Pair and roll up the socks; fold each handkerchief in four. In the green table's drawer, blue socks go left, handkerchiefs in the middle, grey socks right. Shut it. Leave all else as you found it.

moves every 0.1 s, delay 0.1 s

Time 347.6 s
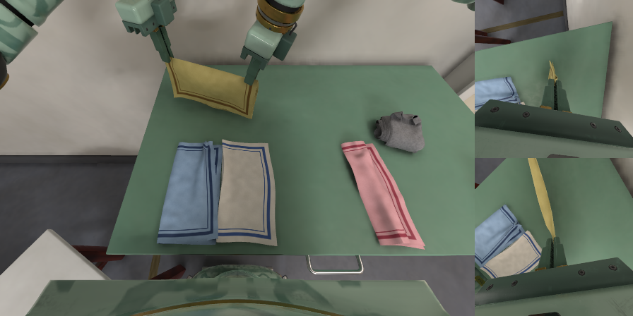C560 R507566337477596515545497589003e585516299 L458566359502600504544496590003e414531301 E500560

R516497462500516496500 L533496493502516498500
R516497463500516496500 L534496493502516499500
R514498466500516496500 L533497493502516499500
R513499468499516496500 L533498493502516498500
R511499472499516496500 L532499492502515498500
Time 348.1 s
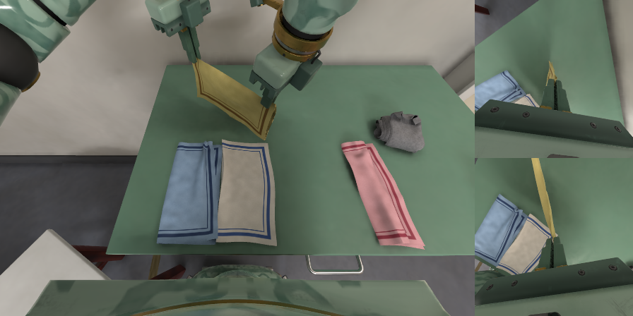C560 R516565317490597521571492570003e593509293 L477565356506600506571491570003e424533304 E500560

R510500474498516496500 L532499492502516497500
R509500476498516495500 L531499492501516497500
R509500476498516495500 L532499492501515497500
R509499477498516495500 L533499491502515497500
R509499478498516495500 L534499491502516496500
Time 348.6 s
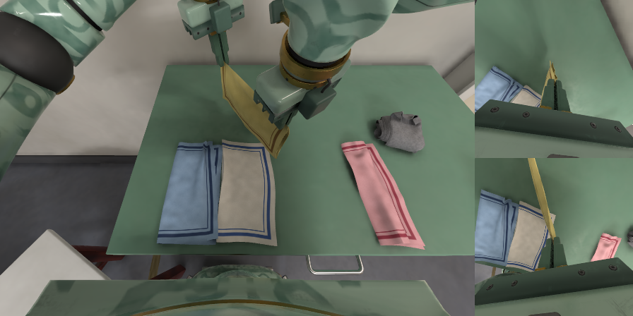C560 R521565304504598519588488546003e591505292 L495565351513599505587486547003e434535305 E500560

R508500479498516496500 L534499491501516496500
R507500480498516496500 L534500491501515496500
R507500480498516495500 L535499490502515496500
R506500481498516495500 L534499489502515496500
R505500483498516496500 L534499490502515497500
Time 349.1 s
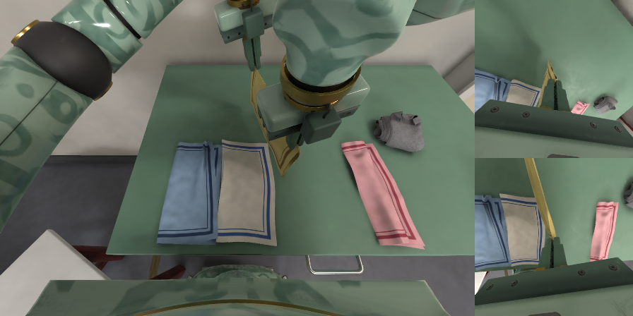C560 R525565293517598513597481518003e587504293 L513565346520598503596479519003e447537305 E500560

R504500485498515496500 L534500490502515497500
R503500488498512496500 L529500492501512497500
R502500492499509497500 L520499494501508498500
R501500496499505498500 L510499497501504498500
L503499499
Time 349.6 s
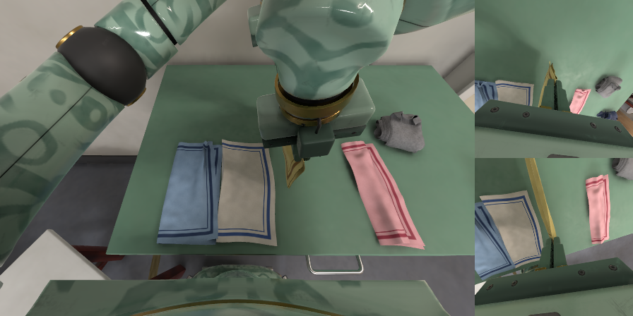C560 R526565288524597507597476499003e584504294 L526565343524597500597476500003e457538303 E500560

hold
L500499499500500500500
hold
hold
B497496500
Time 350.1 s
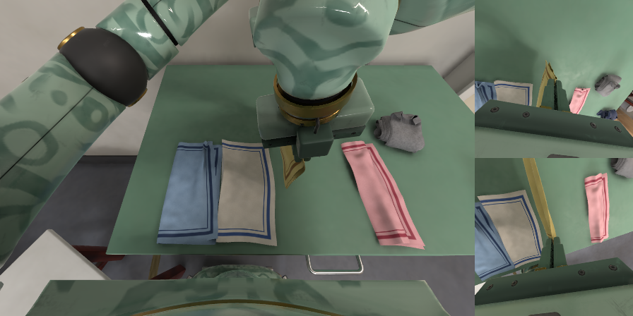C560 R526565288525597506597475499003e584504294 L526565343525597499597475500003e457538303 E500560

B490488500
B483480500
B477472500
B473467500
B470464500
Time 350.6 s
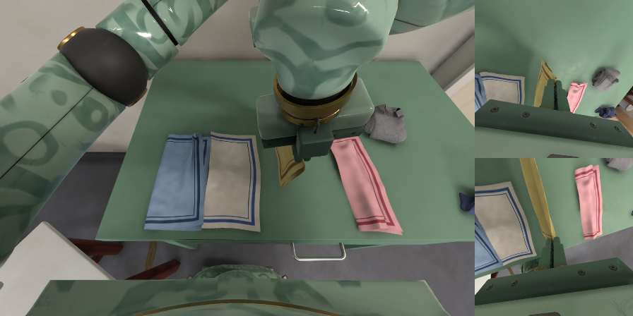C560 R526565288525597506597475499003e584504294 L526565343525597499597475500003e457538303 E500560

B468462500
B470463500
B473468500
R499500500 B478474500
B485481500
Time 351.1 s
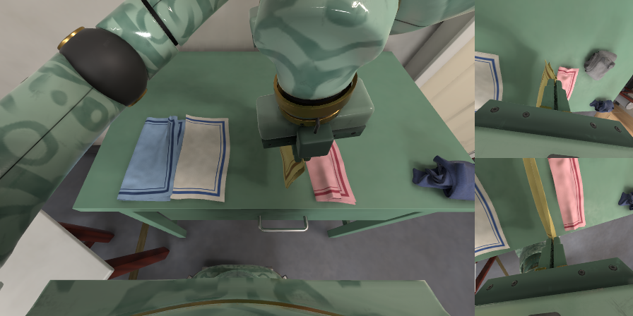C560 R526565288524597506597476499003e584504295 L526565343525597500597475500003e457538303 E500560

B492491500
R499500501500500500500
hold
hold
hold
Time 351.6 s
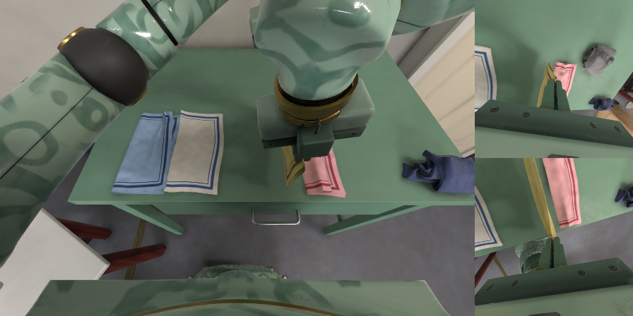C560 R526565288524597507597476499003e584504294 L526565343525597499597475500003e457538303 E500560

hold
hold
hold
hold
hold
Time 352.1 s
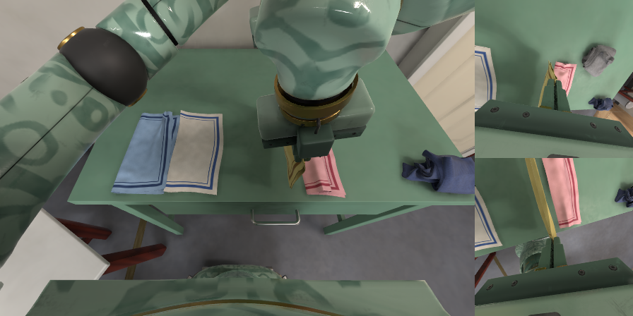C560 R526565288524597507597476499003e584504294 L526565343525597499597475500003e457538303 E500560

hold
hold
hold
hold
hold
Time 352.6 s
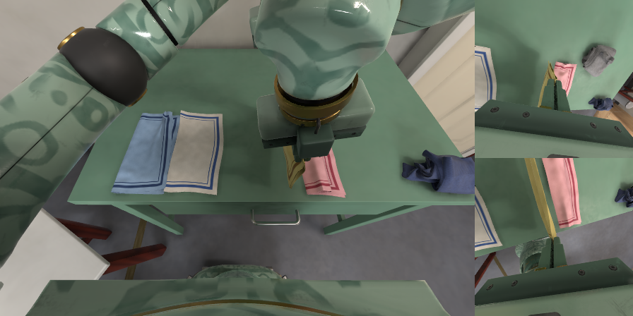C560 R526565288524597507597476499003e584504294 L526565343525597499597475500003e457538303 E500560

hold
hold
hold
hold
hold
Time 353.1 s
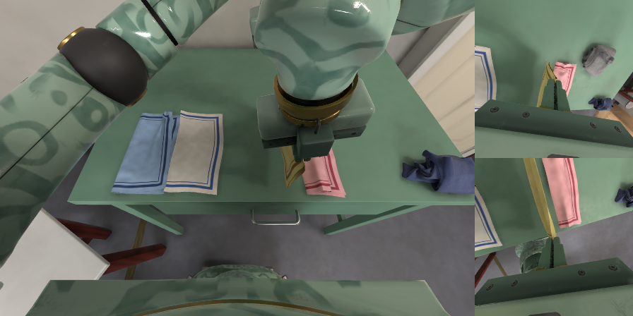C560 R526565288524597507597476499003e584504294 L526565343525597499597475500003e457538303 E500560

hold
hold
hold
hold
R500504499500500499500 L500504500500500499500
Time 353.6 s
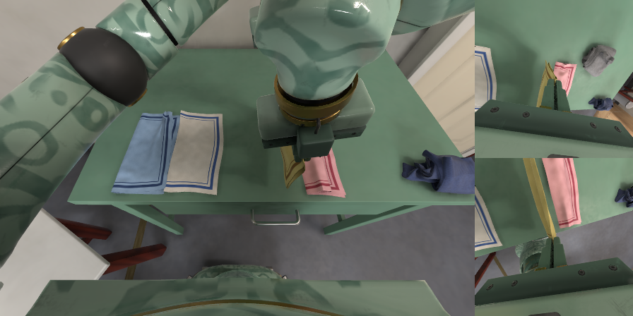C560 R526565288524597507597476499003e584504294 L526565343525597499597475500003e457538303 E500560

R500509499500500498500 L500509500501500498500
R497513499500500497500 L497513500501500497500
R493515499500500496500 L493514500500500497500
R488515499500500496500 L487514500500500497500
R484513499500500497500 L483513500500500497500
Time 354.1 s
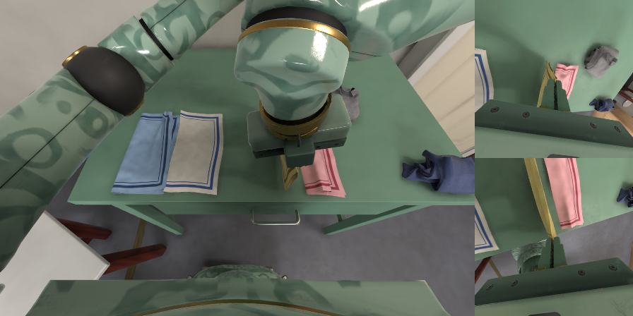C560 R523572288530595507595470499003e577506298 L524572343529596500596471500003e451545304 E500560

R482511500500500498500 L482512500500500497500
R482511500500500498500 L482511500500500497500
R482511499500500498500 L482511500
R482511499500500498500 L482511499500500498500
R483512499500500498500 L483512499500500498500
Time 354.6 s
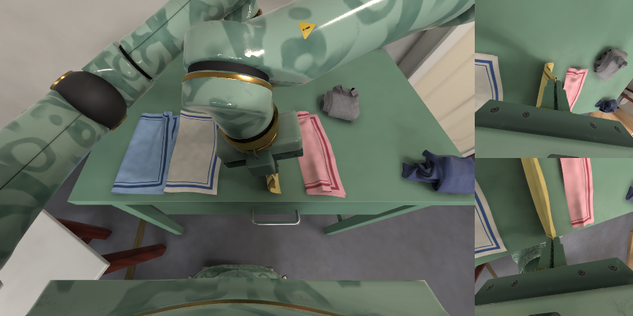C560 R514579288534594507594465499003e563510301 L514578343534594500594466500003e440553303 E500560

R484513499 L484512500500500498500
R485513499500500499500 L484513500500500498500
R485513500500500498500 L485514500
R485514499 L485514499500500498500
R485514499500500499500 L484514499
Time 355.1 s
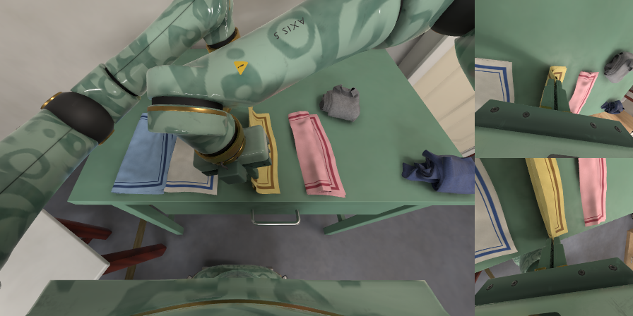C560 R505586288538592507593462499003e552515302 L506586343537593500593463500003e431561301 E500560

R485513499500500499500 L485513500500500498500
R484514499500500498500 L485513500
R484514500 L484514500501500499500
R485514500500499499500 L484514499501500498500
R485513499500499499500 L485513499500500498500
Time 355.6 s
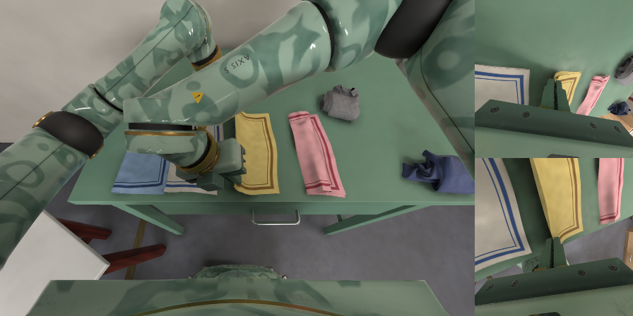C560 R497594288541591506591459500003e541520301 L497593343541591500591459499003e424568297 E500560

R485513499500500499500 L485513500
R488511499500500499500 L488511500500500499500
R491507499 L491507500
R495503499 L496503499
hold
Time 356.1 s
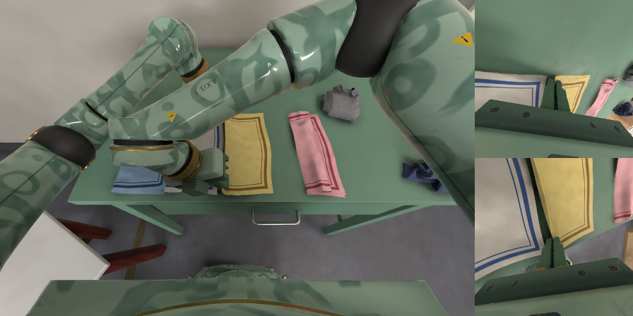C560 R491599288542590507591458500003e535524300 L492598343542591500591458500003e420571294 E500560

L500500500
hold
hold
hold
R501500499
L501499500
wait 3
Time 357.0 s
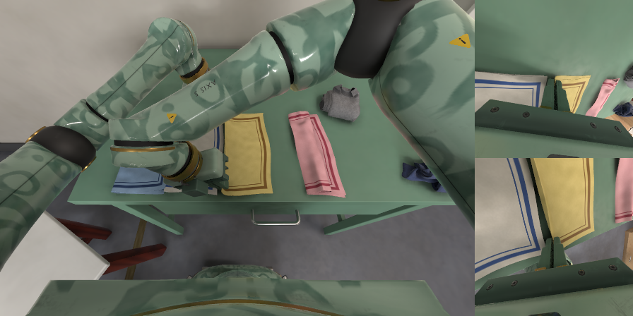C560 R491599288542591507591458500003e535524300 L492599343542591500591458500003e420571294 E500560

R500499499500501500506 L500499500500500500506
R500498499500501500511 L499498500500500500511
R499498500
R498498500 L498498499
R495499499 L495499499
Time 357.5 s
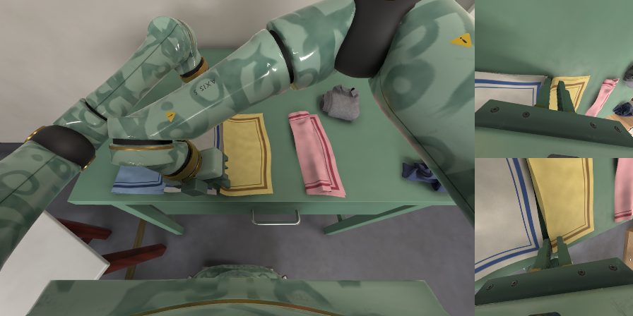C560 R491599288542591506591458499014e534524300 L491598343542591500591458500014e419571294 E500560

R492499499500499501500 L492499499500500501500
R489497500500499502500 L490497499500500502500
R489495500500500503503 L489495500500500503503
R491491499501501505500 L491491500500500505500
R494487499501500508503 L494486499500500508503
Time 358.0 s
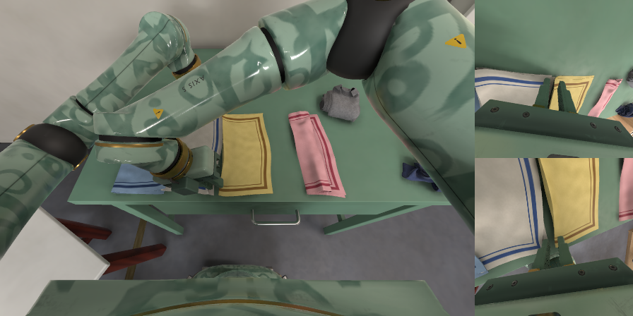C560 R486597288539592506592461500017e532523299 L487597343539592500592461500017e417570294 E500560

R497480500500500510500 L497478499500500509500
R497475500500500510500 L498473499500500510500
R497476500500500509500 L498476500500499509500
R499480499499499508503 L498484500499497507503
R501483500499498505500 L499490500498494503500
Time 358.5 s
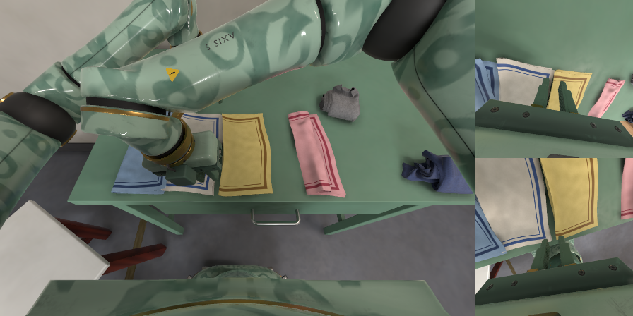C560 R484585288521598507598479500023e542518301 L485585343522597501597478502023e418556300 E500560

R504486501499497503500 L501494499499491500500
R506488501499497502500 L501495498499490499500
R509488502499497502500 L502495497499490499500
R513488503499498502500 L502496497499490499500
R516488504499498502503 L502496497499490499503
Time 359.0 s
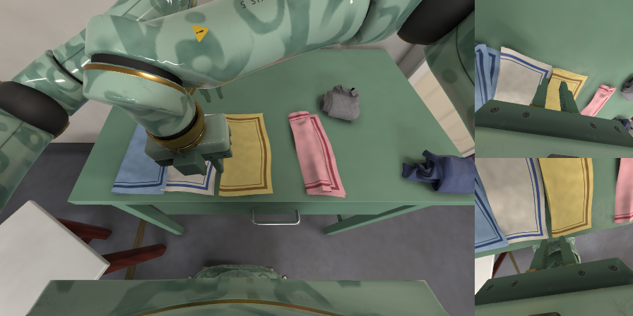C560 R489578289516599506599484505023e550515302 L485583342523597503595477520023e417553300 E500560

R518489504499497502500 L503496497498490499500
R520490504499497502500 L503496496498489498500
R523490505499497502500 L503497496499489498500
R526490506499497502500 L503497495499490499500
R529491507499497501500 L504497495499490499500
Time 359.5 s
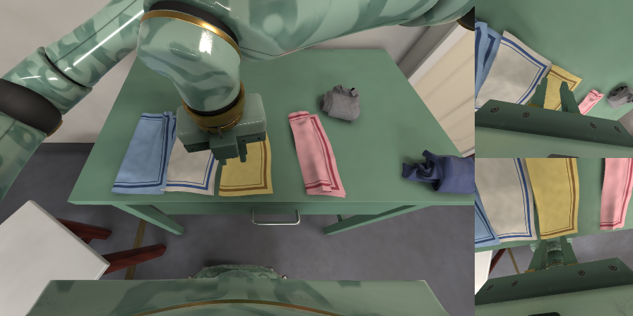C560 R499574292511599505599488511026e562513302 L487581341525597505589475537026e416552300 E500560

R531492508498497501500 L505497494499490499500
R532492508498497502503 L504497494499490499500
R535492508499497502500 L504498494499490499503e500501500
R538493509499498502500 L505498493498490499500
R540494510499498501500 L506498492498490498500
